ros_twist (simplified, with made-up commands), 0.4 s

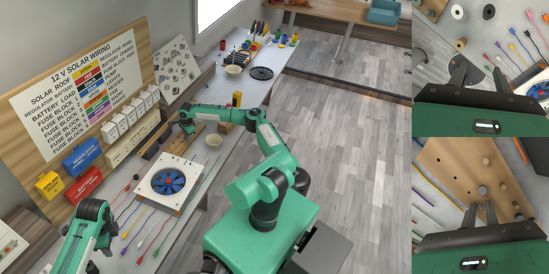R 747 -342 33, 0 0 -100, 97 -25 0, 20. L 409 333 253, 0 1 -100, 76 -65 -1, 56. Base. Camera -97 416 1160, 48 -52 -70, -73 -68 1

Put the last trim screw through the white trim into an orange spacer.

right_twist: {linear: {x: 0.001, y: 0.000, z: 0.015}, angular: {x: 0.00, y: 0.00, z: 0.00}}
right_gripper: {position: 0.000}
left_twist: {linear: {x: 0.000, y: 0.000, z: 0.000}, angular: {x: 0.00, y: 0.00, z: 0.00}}
left_gripper: {position: 0.056}
cmd_vel: {linear: {x: 0.000, y: 0.000}, angular: {z: 0.000}}
